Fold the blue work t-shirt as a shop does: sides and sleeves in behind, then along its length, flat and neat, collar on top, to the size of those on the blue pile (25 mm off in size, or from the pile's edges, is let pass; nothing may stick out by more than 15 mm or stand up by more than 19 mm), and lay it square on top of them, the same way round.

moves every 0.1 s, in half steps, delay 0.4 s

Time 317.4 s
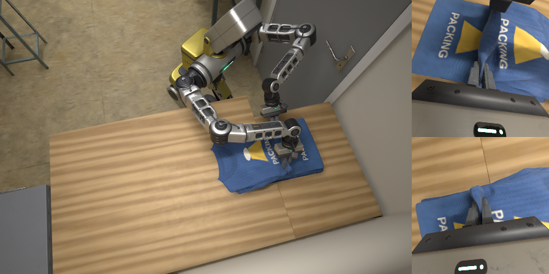C567 R598785336510586450403498477008e521740359 L590783381523574437404507474008e618727473

R542500512496498491500 L542500512494500501500
R543500509496498491500 L542500510494500501500
R543498508496498491500 L541500508e513506534
R539500509494498492500 L539500509496500500500e509502531
R535502511496498491500 L536498508496500500500
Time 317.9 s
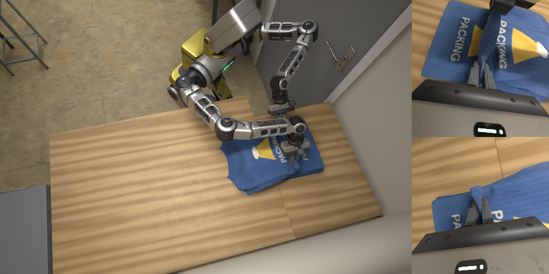C567 R608785339517583447403504476008e527741363 L600783384521571433403505474008e623731482

R534502509497498493500 L534500507496502502500
R532502508498498495500 L532502508
R529502507498498495500 L530502509498500501500
R527502506498498495500 L527504506496500502500
R524504505498498496500 L525504507
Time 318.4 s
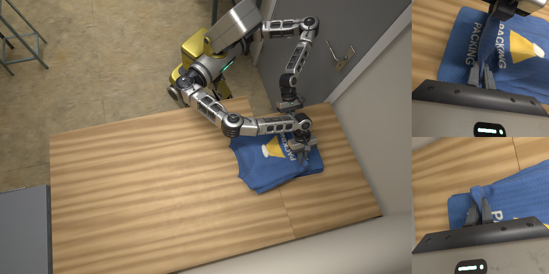C567 R619785341523580445404510474008e534742368 L610783386519569430403503476008e626733490

R524504505498498496500 L522504506
R521504504498500496500 L519504505497500499500
R518504505498500496500 L519504503
R515504504 L515502504
R510502502 L508500503500500500500
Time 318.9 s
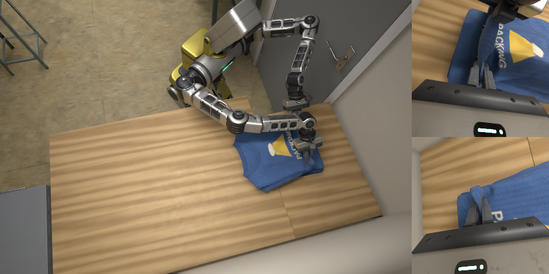C567 R625786342527578444405513472008e538744372 L617784388518568429403501476008e627735495

hold
L502500499
L502500499500500500500
L500500500
hold
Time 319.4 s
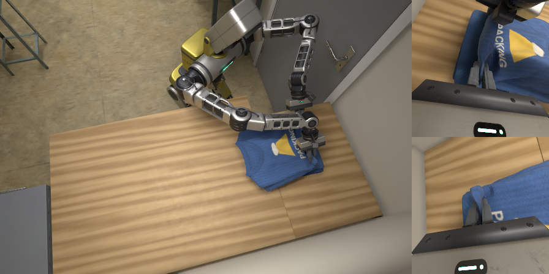C567 R629787343528577443405514472008e541745375 L620785388518567428403500476008e628737497

R503500501 L503502501
R507502501499498498500 L507504501501500497500
R510504502 L512506503
R510506502497500499500 L512508503501498497500
R512506503497500499500 L514510503
R512506503499498498500 L514510503501498497500
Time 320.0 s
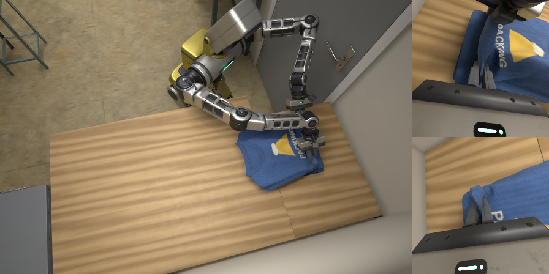C567 R630787344529577443405515472008e542745376 L621785388518567428403501476008e628737497

R512506503498498496500 L515510504500498496500
R512506503 L515510504
R510506502 L512510503501498497500
R510506502 L512510501
hold
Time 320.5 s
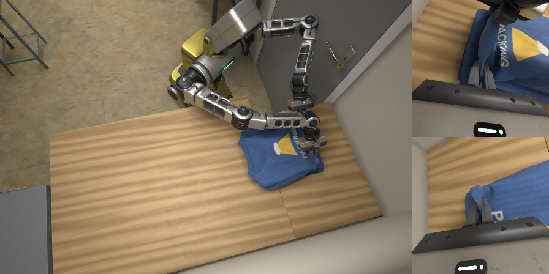C567 R632788344530576442406515471008e544747378 L624787389520567428403502475009e629738498

L507508501
hold
hold
R507502501501498497508 L510506502503498497510
R510502502502498495516 L512504503505498496516
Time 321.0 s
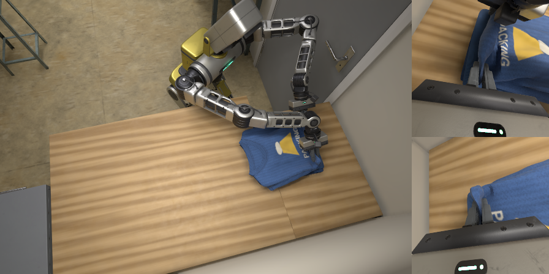C567 R634788345530575441406516471008e545748380 L626788389521566428403503475009e629739499

R510500502502498495500 L514504503505498496500e497488497
R507498501502498495507 L507498501502498495507
R509496500502498495500 L507498501
R506496499500500496506 L507498501501500497506
R507496501500500496500 L507496501
R506496499500498496503 L507496501
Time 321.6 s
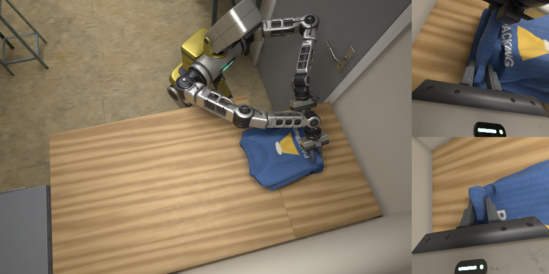C567 R636788345534575443407519470031e545748380 L628788390523567430404506474032e629738498

R507496501502498495500 L507496501
R507494501502498495500 L507494501501498497500
R512490501502498495500 L510492502
R516486502501496493500 L512490503503498497503
R519486503500496491500 L514492503503498497500
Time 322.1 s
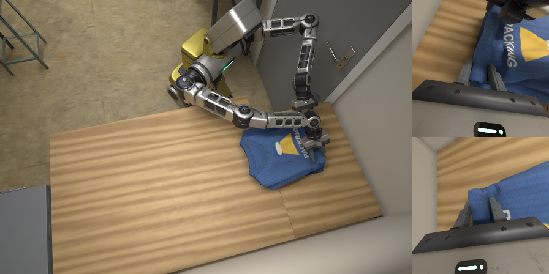C567 R638787346538574444408523469040e545748380 L630787391525567430404508473038e628737499

R518486501500498491500 L512494503503498497500
R516492502501498493500 L512496503503498497500
R516498502501496493500 L512498503503498497500
R513502501501496493500 L511502504
R513502499501498493500 L511504504504498498500
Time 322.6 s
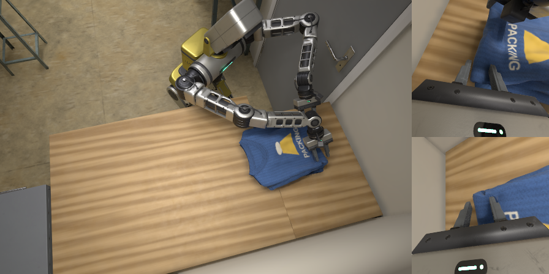C567 R641784346543572445410529467040e545747380 L633785391528568432405511472041e628736499

R511502500 L509504505
R509504500501498497500 L506502504501500497500
R506506499501498497500 L506504504
R503508497501500497500 L503506501501498497500
R502510499501500497500 L502510499
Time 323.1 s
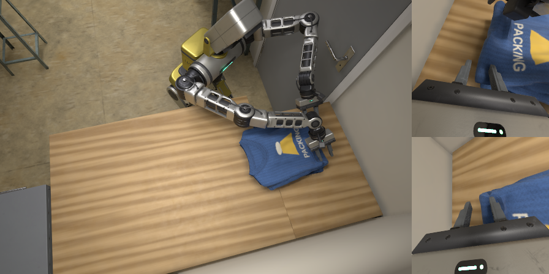C567 R645783346549569447413535465040e546748381 L636785392531569434405514471041e628735499

R502512499 L500512500
R501514497499500498500 L501514502
R502514499 L501514502
R501510497
R502508499 L503508501502500499500
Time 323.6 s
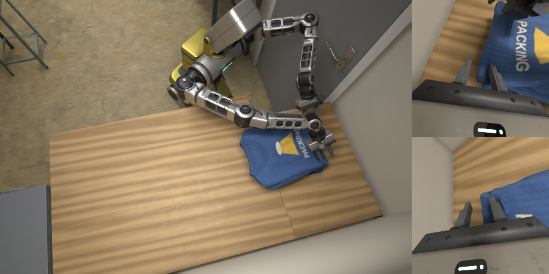C567 R646786346551569448414537465040e546750382 L637787393532569435406516470041e628736499

hold
hold
R500498500 L501500502
R500490500503500501500 L501492502
R497482499503500503500 L499482503
R494472501502500505500 L497472503502500499500e495478502
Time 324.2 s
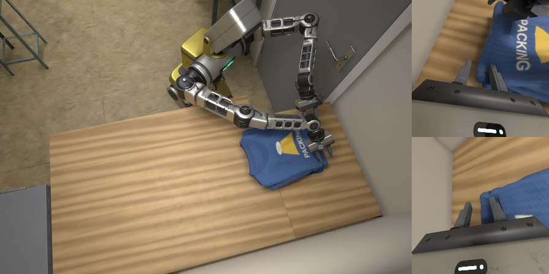C567 R646787346552568448414538465040e546751381 L637788393532568434406516470041e628737499

R487466501501500506500 L496466506503500501500
R483464501501502506500 L494464507503500501500
R469462503502502510500 L491464508503500501500
R454458509503502512500 L485464511503502501500
R435460511503504512500 L482462514503500503500
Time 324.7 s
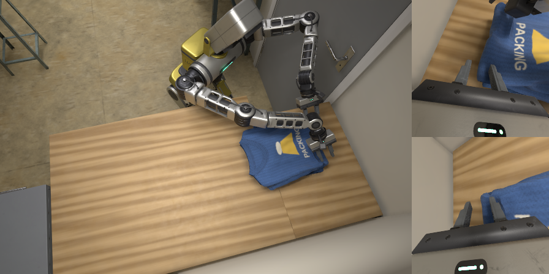C567 R645781346549571449413535465040e546747382 L636782394532569436406516470041e627733500

R421462515502504514500 L480464515503500503500
R415464515503504516500 L479466516503500503500
R416466517503504516500e449458468 L477470517503500503500
R422472517502504514500 L480474515503502503500
R431478513501504513500 L483480512502502504500
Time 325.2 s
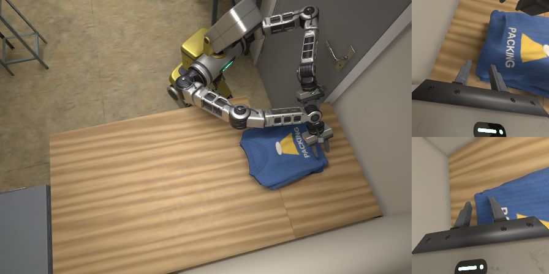C567 R633772348541576449409528468040e540740375 L633773397531571437406515471041e626730502

R459488507 L490488507
hold
hold
hold
R485502511502500504495
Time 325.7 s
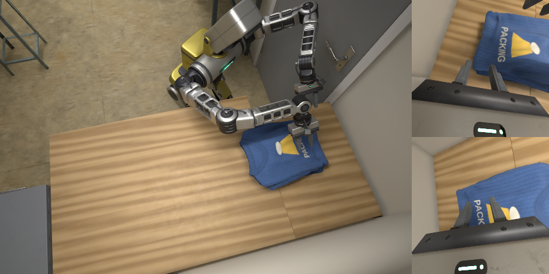C567 R612763352530580449406517471040e527730366 L627766401528574438405513472041e625727505

R470502522502502505488
R461502530501502506500
R454502535501502508492
R447502538504502509500
R443504540504504509491
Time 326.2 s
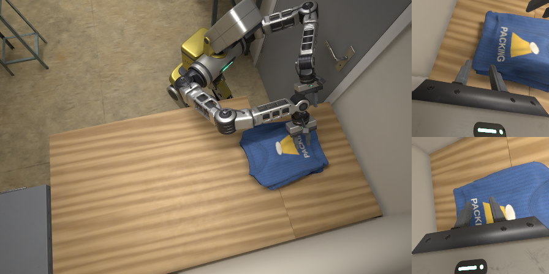C567 R610764353528582449405515471028e525730365 L627766401528574439405513472041e625726506

R441504541502504510500
R442504543503504512496
R446504541503502512500e482482499
R451504537502502510495e480470504
R456502530501502508500e484472507
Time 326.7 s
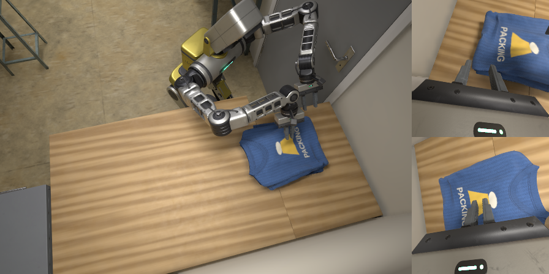C567 R596764363521584450404509474011e519727362 L627766401528574439405513472041e625726506

R466502526502502505500e485478506
R480502515502502504500e492486506
hold
hold
hold
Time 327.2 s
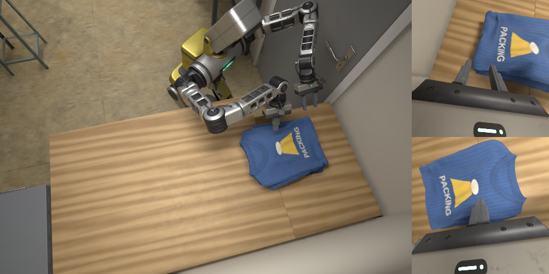C567 R583765373513586451403501476000e514722362 L627766401528574439405513472041e625726506

R496502482500500500510 L488500497e495488493
R493502464502500499500 L473500494501500502500
R492504451 L463500490
R493504449501500497507 L460502489501500502500
R491504445 L453502488499500503500
R489506439499498498506 L448504486499500503503
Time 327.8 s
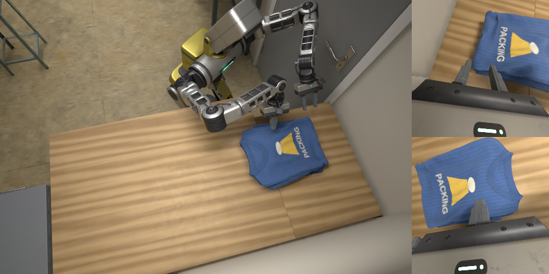C567 R581765373512587451403500476010e512720363 L626766401528574439405513472041e624726505

R488510438499498498500 L443506484501502502500
R488512438501500497505 L438506483502502504500
R488512438501500497500 L433506481
R488512438500500496503 L429508478500500504504e481480456
R490514441 L427510477e477480453
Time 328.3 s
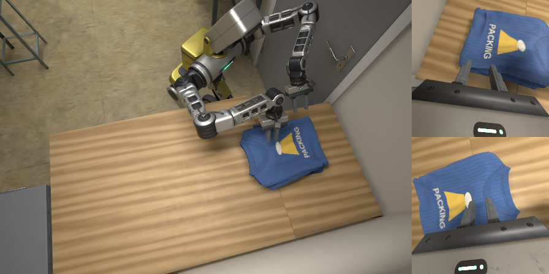C567 R578767359513587452403502476023e504724357 L615767397527574438405511472041e623722500

R489516446501498497503 L427512477499502503500e476482449
R491520449501498497500 L423514475499502503500
R489522450498500496500 L422518471502502504500
R489524455498500496500 L424524470502502504500
R491524460501498497503 L428528470
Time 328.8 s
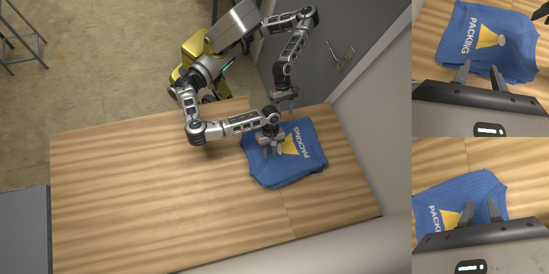C567 R575770342516587453403505476031e496729353 L596769392524575439404508473045e618718488

R493526464501498497500 L430528469499500503500
R495526467 L432528469500502504500e460504443
R495524474501500497500 L437528471
R495522478 L445526474501500502503
R494520481499500498500 L451522478
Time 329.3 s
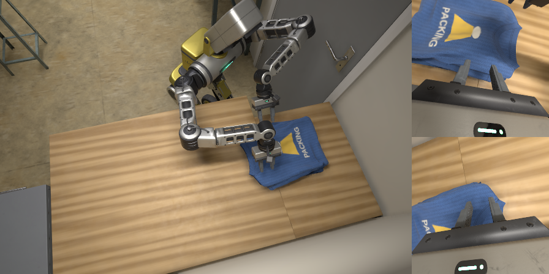C567 R573776329519587454404507474037e490734350 L575775384522576439404506474045e610716471

R496518486499500498500 L457520482499502503500
R499510492 L476512489
hold
L500500500
hold
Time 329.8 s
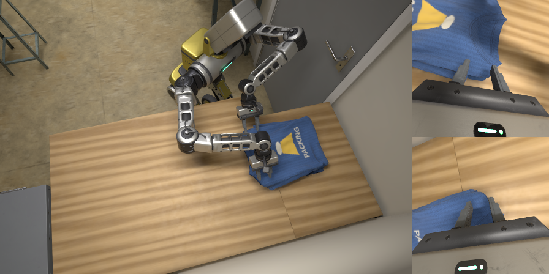C567 R571783321521586454404509474037e488739348 L559782377520577439403504474048e599718457

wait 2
R501506502 L503506501501500497497
R501514502501498497497 L504512500501498497494
R499520503500498496500e493502499 L505518502501498497500
R499520503500500496500 L507522501
R502518504500498496500 L507522501501500497500
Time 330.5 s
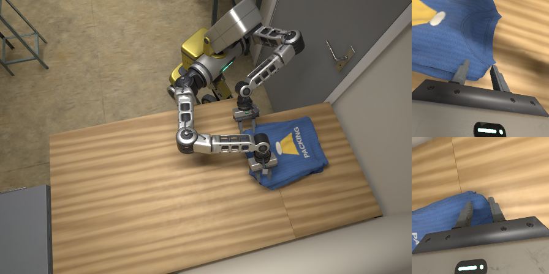C567 R571784320521586454404510474037e487739348 L556784375518577438403503475048e598719454

R501518502 L505516502
L503508501499500498497
hold
hold
R500500500
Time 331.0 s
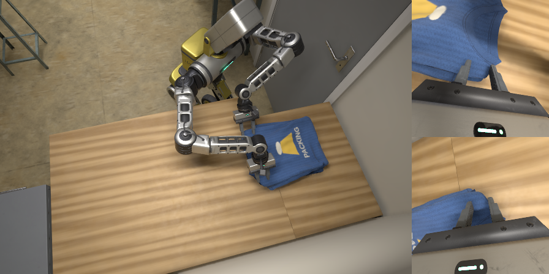C567 R571789321525586455405513473034e485741348 L557789376521577439404506474042e597721453

hold
R500502500 L500502500
R501506502 L500504500
R501508502 L500506500
R500506500500500500497 L500506500
R500506500500500500509
R500508500
R500510500 L500504500
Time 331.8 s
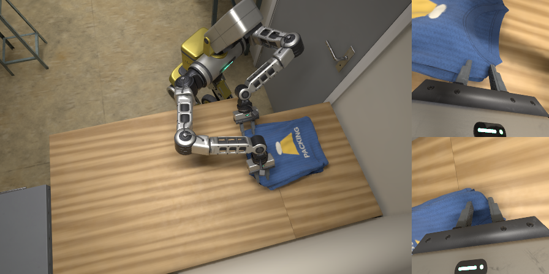C567 R571791321525586455405513473034e485742348 L558790376521576439404506474039e598721452

L499506498
hold
hold
hold
hold
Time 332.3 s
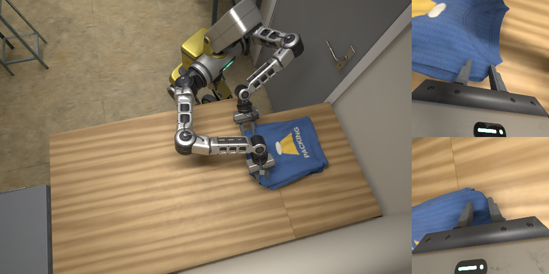C567 R571791321525585454405513473033e485742348 L558790376521576439404507474039e597722452

R500510500502500499496 L500504500500500500497
R501510502 L502504499
R503510503503500501496 L504506500503500501495
R505510502503500501500 L507506501
R507508501502500499496 L507504501501500502495
R507508501 L507506501
R505508502502500499497 L507506501500498500495
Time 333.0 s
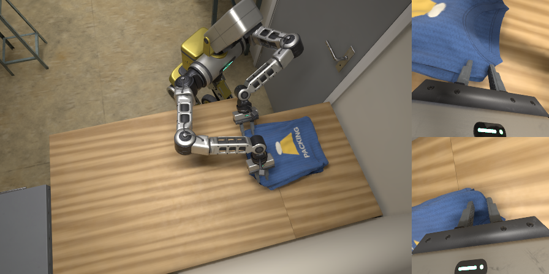C567 R571791321525585454405513473025e485742348 L558791376522576439404507474031e597722452

R505508502 L509506500
R507508501502500499495 L509506500503500501495
R508510503 L512506501
R507508501500500500497 L510506502502498499495
R507510501 L510506502
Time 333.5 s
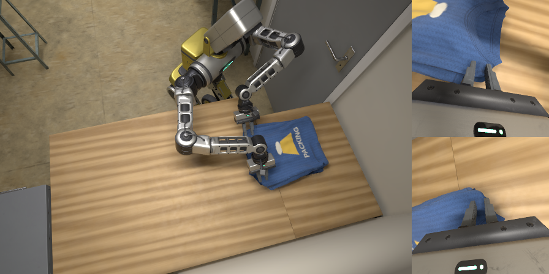C567 R572791322525585454405513473019e486742348 L559791376522576439404507474022e598722453

R507508501503498501497 L509506500500500500496
L510506502
R505508502502500499495 L509506500503500501495
hold
R504508500
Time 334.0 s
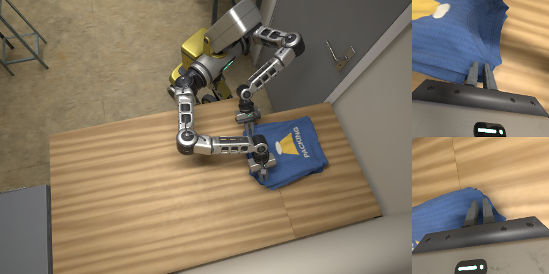C567 R573791322525585454405513473011e487742348 L560791376522576439404507474012e599722453

hold
R503510501
L504506500
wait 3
R503508501
hold
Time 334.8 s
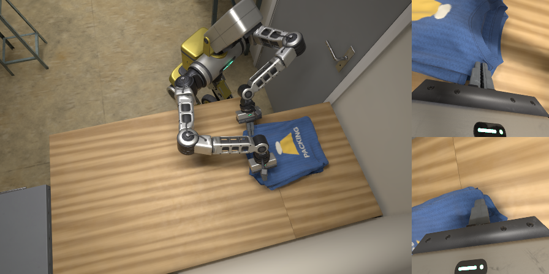C567 R574791322525586455405514473000e488742348 L561791377521576439403506475004e600722454

hold
hold
R503510501
hold
hold
hold
hold
hold
R503508501
hold
hold
R503510501
hold
hold
hold
hold
R503508501 L504508500
hold
L504506500
R503510501
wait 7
R503508501 L504508500
hold
L504506500
R503510501
hold
hold
hold
hold
hold
L504508500
hold
L504506500
hold
hold
R502508499
hold
L504508500
R503510501
L504506500
hold
hold
R502510499501500502510
R500510500500500504500
R500510500500500504521
R497510499501502506500
R496512500501502506511
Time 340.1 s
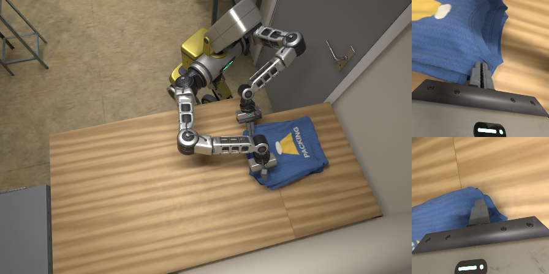C567 R574791322525585455405514473000e488742348 L561791377521576439403506475004e600722454

R497510499501502506500
R495510498501502506511
R495510498501502508500
R496510500501502508511
R496510500501502506500
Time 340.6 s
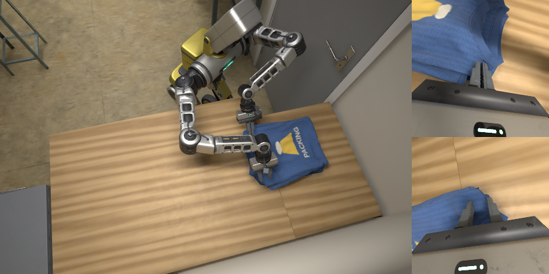C567 R574791323521586453404509473031e490741348 L561791377521576439403506475004e600722454

hold
R500510500500500504500
hold
hold
hold
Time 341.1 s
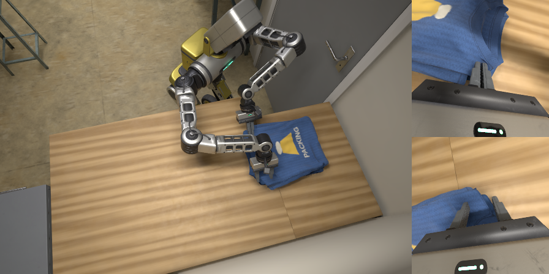C567 R573791323517586453403506475052e491741348 L561791377521576439404506475004e600722454

hold
R500512500503500501500
R500512500505498496500
R500512500504498494493
R505510502503498497500
R508510503502498499488
R510508502
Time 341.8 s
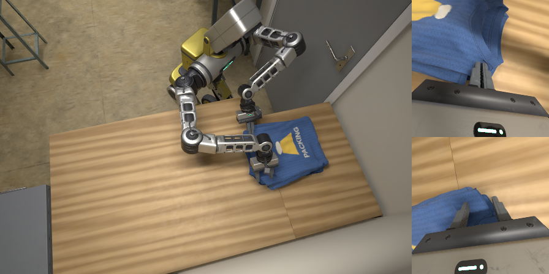C567 R573791323518586453403506475051e492741348 L561791377521576439404506475004e600722454

R507508501503500501492
R510508502
R509508500501500502494
R510508502
R508508503501500502493
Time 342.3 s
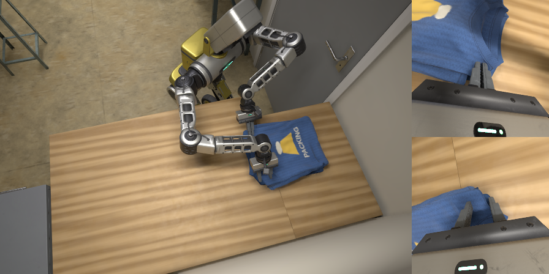C567 R575791323522586454404510474030e490741348 L561791377521576439404506474004e600722454

R510508502
R509510500499500503493
R510510502500500504500
R507510501500500504497
R510510502502500504500
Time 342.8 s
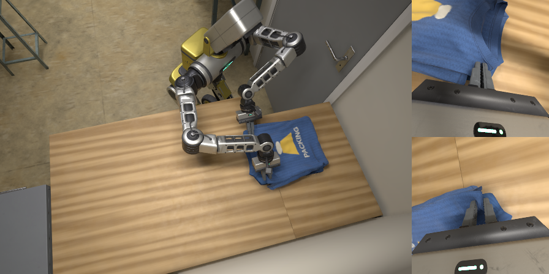C567 R576791324521586454404510474016e492741348 L561791377521576439404506474004e600722454

R507510501
R506510499501500502500
R504510500
hold
hold
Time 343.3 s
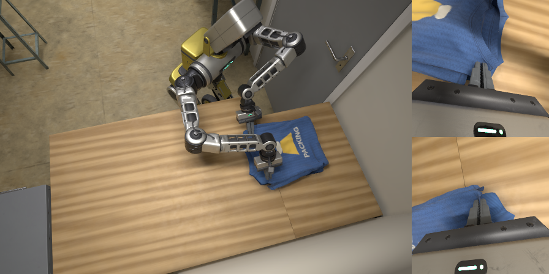C567 R578791324519587454404508474003e496741349 L561791377521576439404507474004e600722454

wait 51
R503508501 L504504498
R503502501 L504500498
R504496500 L504494500501500502500
R504488500 L506486499
R504480500501500497500 L504480500499500503500
R504474500501500497495 L504474500
R506470499499500498500 L510470502
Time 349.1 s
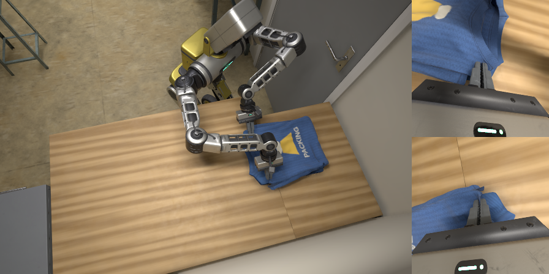C567 R579791324519587454404507474003e496741349 L562790377521577439403506475004e601722455

R510466502 L514466503
R512464503499498498500 L518464505
R516462502 L522464506497498499500
R516466502497500499500 L520466506
R514472503 L518472505
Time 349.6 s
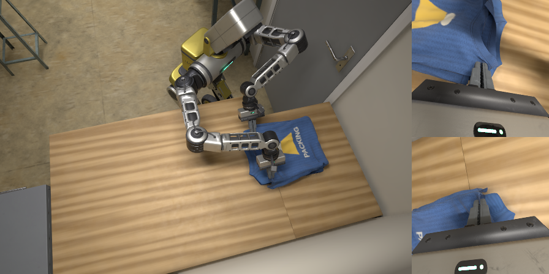C567 R580785324520587454404509474002e497739349 L563785377520577439403505475004e602720458

R507484501499500498500 L510484502
hold
hold
hold
hold
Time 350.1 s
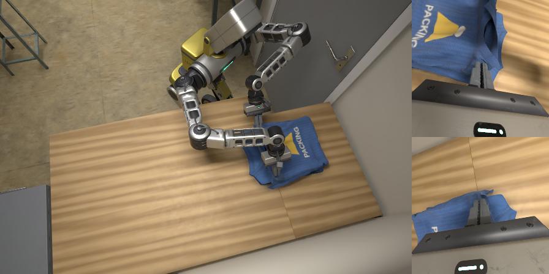C567 R584776325521586453404509474002e500735351 L568775379521576438404505474004e605717464

hold
R507490501 L508492503498500501500
R514480503497500499500 L515482504
R522472506497500497500 L520474506498502501500e509488525
R525472507 L525472507497502499500e510488528
R527468506498500496500 L530470509
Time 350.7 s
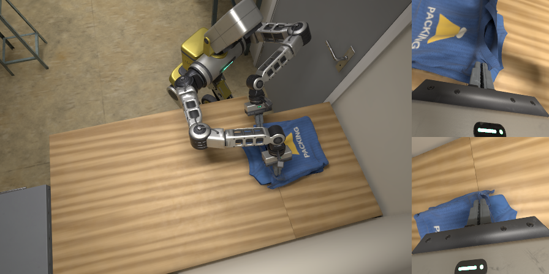C567 R584775325522586453404510474002e501735351 L569774379521576438404505474004e606717465

R531466506496500495500 L533468510
R534466509496500495500 L537466510497500499500
R539468509496500495500 L540468511
R542470510496498495500 L542472512497500499500
R543470509496498495500 L546472510
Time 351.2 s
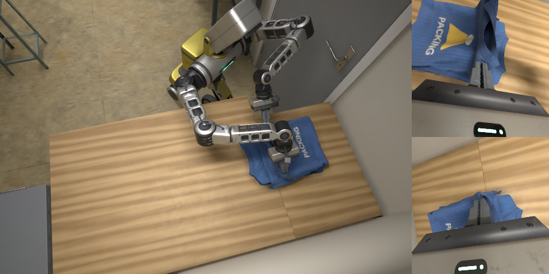C567 R591766327524584451404512473002e507732354 L576766381520574436403505475004e609715472

R546472510498500495500 L549474511497500499500
R549476511497500493500 L549478513
R549480511495498493500 L551480513497498499500
R549482511495498493500 L550482511497498499500
R547484512497498493500 L549484511
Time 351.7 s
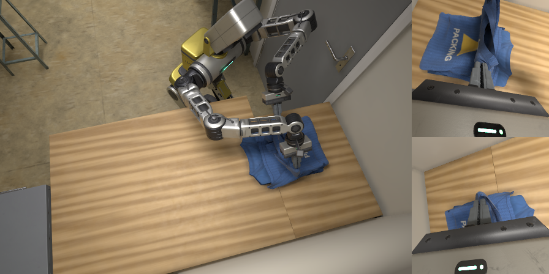C567 R603758329528581449405515472002e517729360 L588758384521573434403505475004e615715482

R546486510498498495500 L549486511499500498500
R543488509498498495500 L546488510
R539492509498500495500 L542490510497498499500e509504525
R534494507498500495500 L536494508e505502522
R529494507498498495500 L530496509499500498500
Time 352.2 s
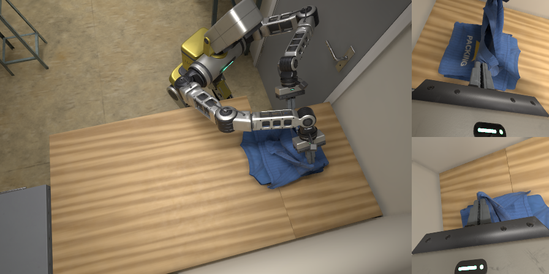C567 R614754332533578447406519471002e526728366 L601754387522571433403505474004e618718488

R517496504 L518496505
hold
R502500499
hold
hold
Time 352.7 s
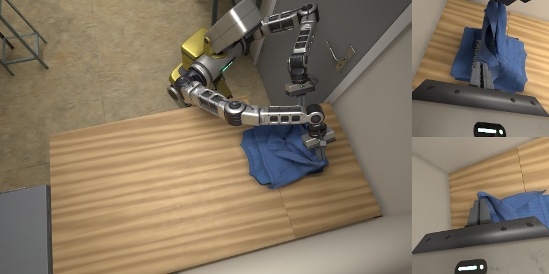C567 R624752335536576446407523469002e535729375 L611752389523570433404506474004e621720495

hold
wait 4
R512500503498500496500 L512502503
R525502507499498492500 L527504506501498497500
R535506511498496490500 L536506508500498496500
R537506510497496488500 L536506508500498496500
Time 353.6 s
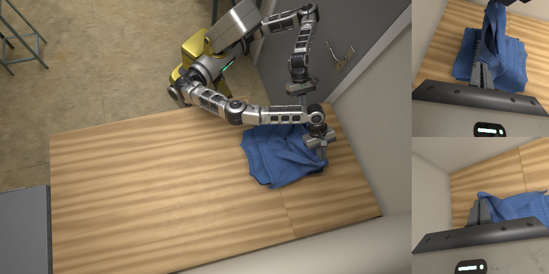C567 R624752334537576446408523469002e535729375 L611751389523570433404506474004e621720495

R541508513499496487500 L539510509502498495500
R540512511499496487500 L542512510502496495500
R540516511499496487500 L542514510502496495500
R540518511499498487500 L542518510502498495500
R540524511500498489500 L540526511500498496500
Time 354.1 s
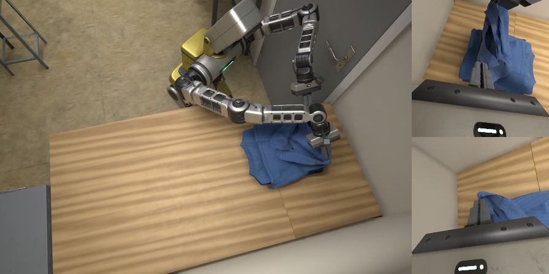C567 R632753337544572446410529467002e538731378 L619753391526570433404509473004e622722497

R540532511498496490500 L540532511500498496500
R534534509498496490500 L534536509502498495500
R527538508500498491500 L531538506502496495500
R522536506 L524536505500498496500
R516534506501498497500 L517532504e504508505
